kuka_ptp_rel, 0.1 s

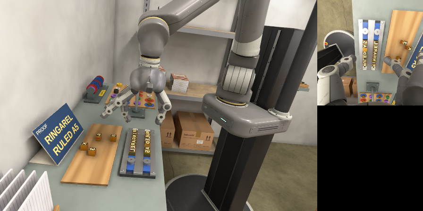R joints -44 14 -38 117 -6 62 4, 503 74 152, 0 0 -100, 94 -35 0, 79, tips 0 -52 176, 30 124 157, 0 50 178, -30 124 157. Torso joints 683. Base. Camera 726 636 463, -40 -83 -39, -91 38 13

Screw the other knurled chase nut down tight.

END
